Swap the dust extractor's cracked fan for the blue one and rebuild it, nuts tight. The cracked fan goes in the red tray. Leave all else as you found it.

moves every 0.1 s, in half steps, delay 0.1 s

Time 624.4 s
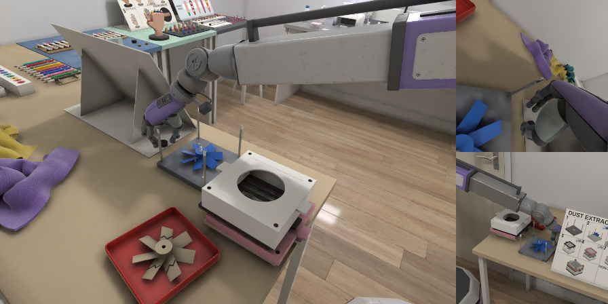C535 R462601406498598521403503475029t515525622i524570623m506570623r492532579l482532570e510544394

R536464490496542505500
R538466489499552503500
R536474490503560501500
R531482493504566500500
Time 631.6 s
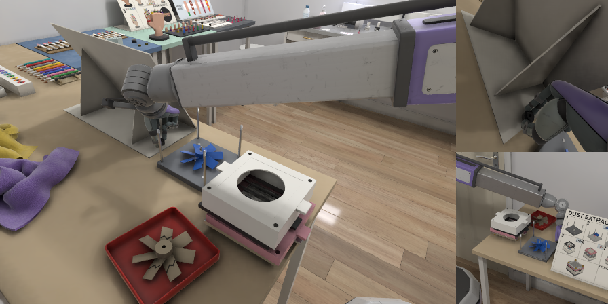C535 R457606414500600500508500600018t516529622i524561623m507563623r492528565l483530557e481549377

hold
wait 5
R498494497
R492492491500496500500
R485486483500494500500
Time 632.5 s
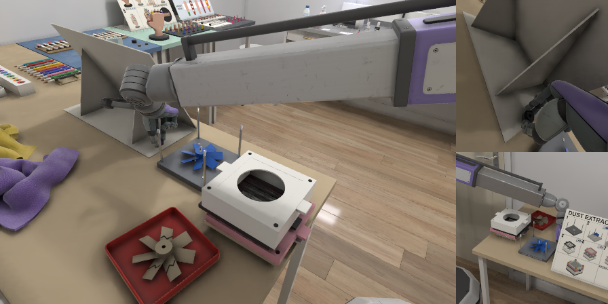C535 R456605413500600500507500600018t516529622i524561623m507563623r492528565l483530557e481549377

R480482479499492498500
R477478474499490498500
R474476469499488498500
R474478465501486497500
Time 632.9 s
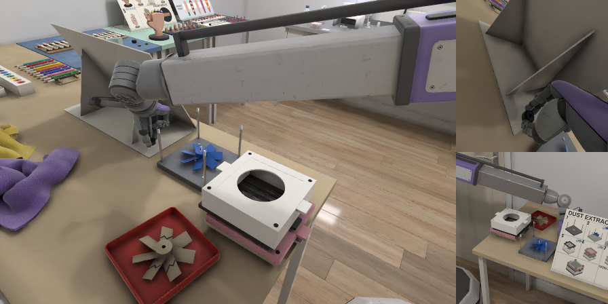C535 R452602408502600500501500600018t516529622i524561623m507563623r492528565l483530557e478546373

R477484462501486497500
R483492461501484497500
R486496457501482497500
R489500455500482496500
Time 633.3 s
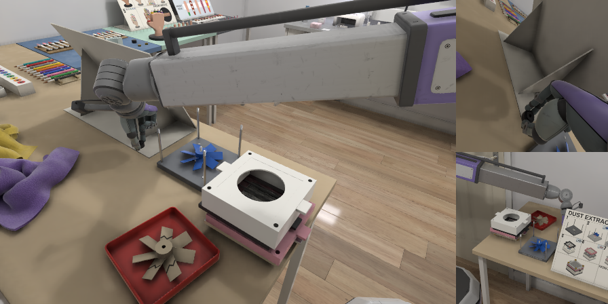C535 R447599400504600501489500599018t516529622i524561623m507563623r492528565l483530557e475544366

R491502454500482496500
R495502454501480495500
R502502457503476493500
R508500460504470491500
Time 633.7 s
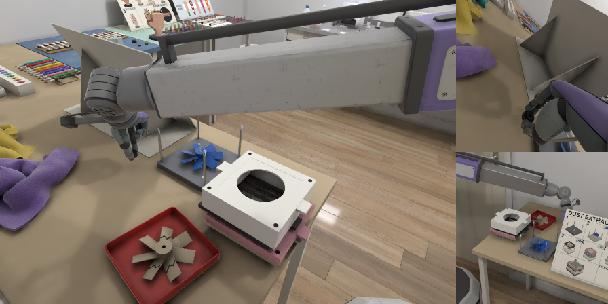C535 R445600389509600503472499596018t516529622i524561623m507563623r492528565l483530557e476544356

R516498465505468490500
R522498468507466489500
R525498468509464488500
R525498468509462488500
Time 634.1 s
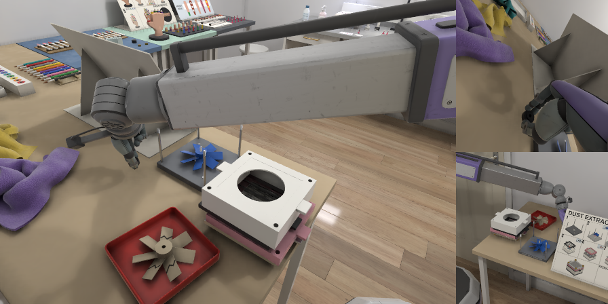C535 R448601383515598510452498588018t516529622i524561623m507563623r492528565l483530557e480545351

R526498470509464488500
R529498471509464488500
R529498471507466489500
R528498476504472491500
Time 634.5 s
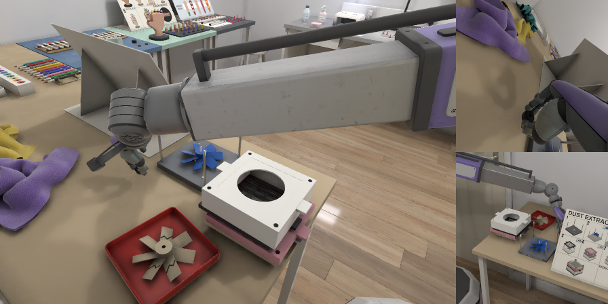C535 R454600377520596522430498571018t516529622i524561623m507563623r492528565l483530557e489545345

R528500485503480493500
R528502497502492499500
R529504506498500504500
R531504509496504505500
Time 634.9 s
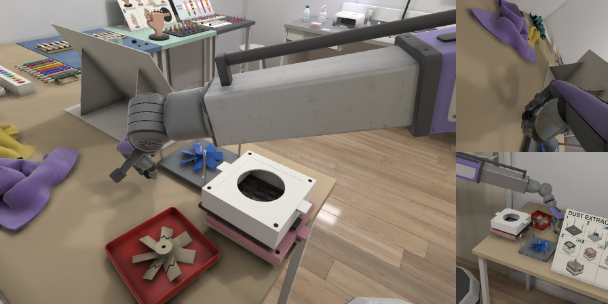C535 R459601374520594526422499563018t516529622i524561623m507563623r492528565l483530557e496546342

R532504511496506505500
R532504513496508505500
R532504513496508505500
R531504512497506507500
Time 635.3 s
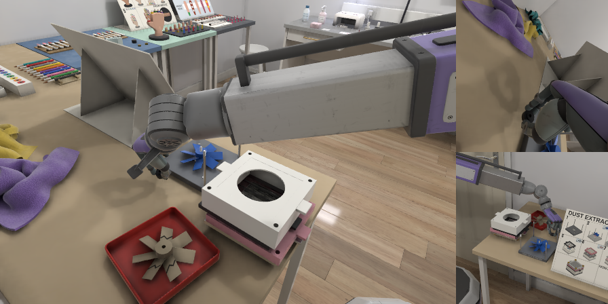C535 R465603376518596523425498566018t516529622i524561623m507563623r492528565l483530557e503546344

R531504512497506507500
R530502510496506505500
R527502509496506505500
R520502509
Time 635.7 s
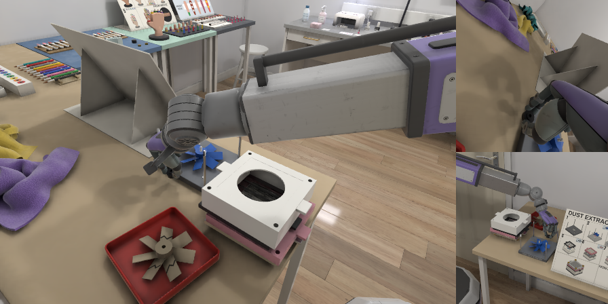C535 R471604378514597519428497569018t516529622i524561623m507563623r492528565l483530557e509547346

R513502506498504501500
R507500503
hold
hold
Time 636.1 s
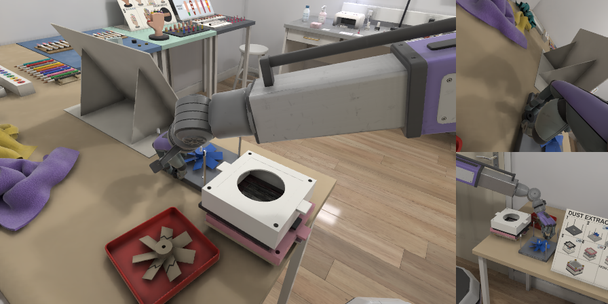C535 R473604379514597518430497571018t516529622i524561623m507563623r492528565l483530557e512548348

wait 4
R504498502
R505500504
R505504504
R505504504
R504502502
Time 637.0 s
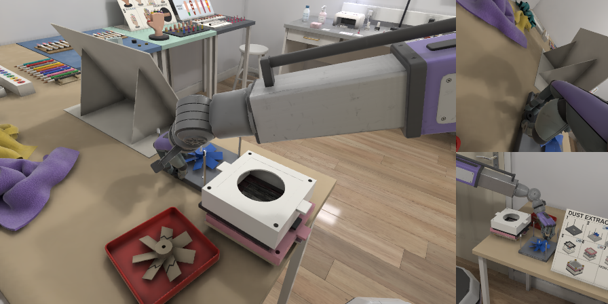C535 R474605380514597518430497571018t516529622i524561623m507563623r492528565l483530557e512548348

R503502501
hold
hold
Rt500510497i500496499m499494498
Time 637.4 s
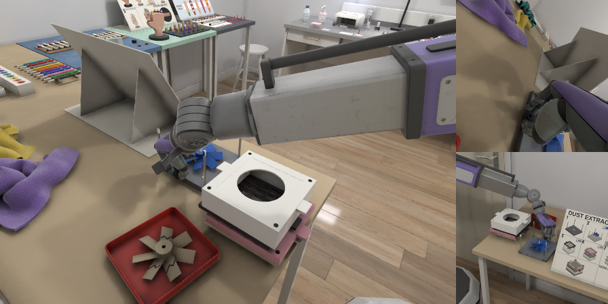C535 R474606380514597518430497571018t516529622i524561623m507563623r492528565l483530557e512549348

Rt500503499i500499499m500498499r500500499
Rt500499500i500501500m500501500r500499500
Rr499500500
Rt500499500i500501500m500501500r500501500
Ri500501500m500501500r500501500
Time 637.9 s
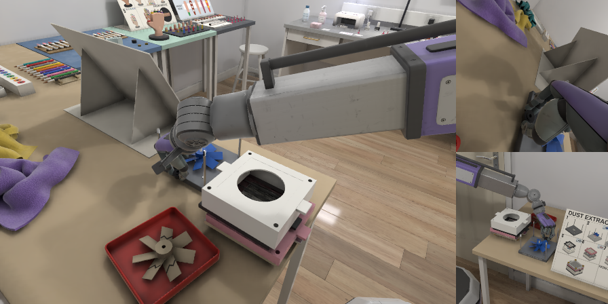C535 R474606380514597518430497571021t515528622i524562623m507564623r492528566l483530557e512549348

Rt500497500i500503500m500503500
Rt500493500i500509500m500508500r500500503l500500502
Rt500489500i500511500m500509500r499501505l500500505
Rt500489500r499501505l499501510
Rt500491500
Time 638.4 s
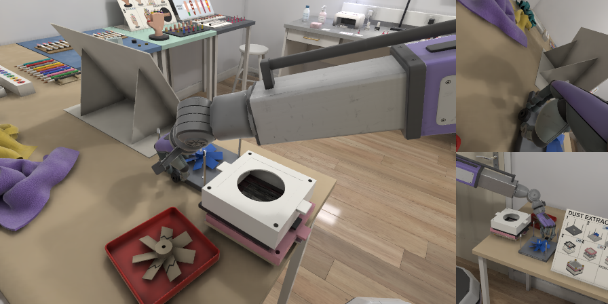C535 R474606380514597518430497571033t515523622i524570623m507571623r492529569l483530559e512549348

Rt500499500r500501503l500501505
Rt500504500r500501503
Rt500506500r500501503l501501502
Rr500501503l500501502
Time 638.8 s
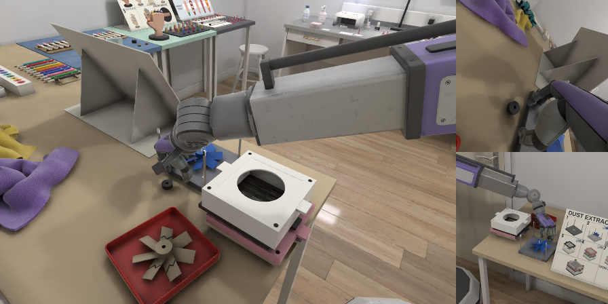C535 R474606380514597518430497571042t515517622i524574623m507574623r492530574l482531566e512549348

Rr500501503l500501502
Rl500501502
Rl500501503
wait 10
R498494497
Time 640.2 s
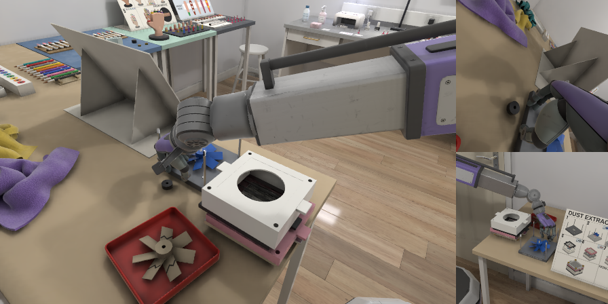C535 R474606380514597518430497571038t515521622i524574623m507574623r492532578l482533570e512549348

R495492491499500503500
R492490486494504506500
R489490486489508509500
R487492487485512514500
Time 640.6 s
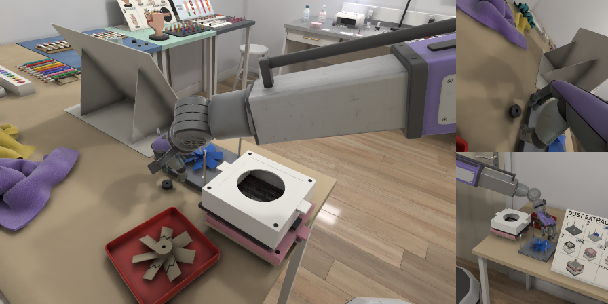C535 R472604377512598515431497573038t515521622i524574623m507574623r492532578l482533570e512548347

R490496487482514516500
R492502491483514515500
R494508494486512511500
R498518497491506508500
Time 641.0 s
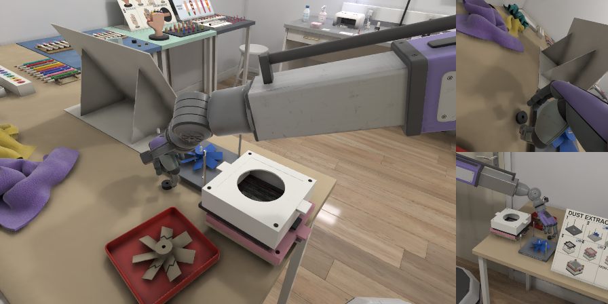C535 R469605375502600503439499579038t515521622i524574623m507574623r492532578l482533570e511547348

R501522497
R502518499
R501510502
hold
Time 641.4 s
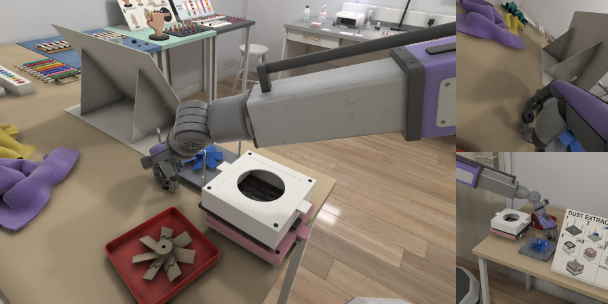C535 R469609374500600500440500580038t515521622i524574623m507574623r492532578l482533570e512550348

R503500501
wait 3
Rt500502501i500496500m500496500
Rt500504500i500495500m500495500
Ri500495500m500495500
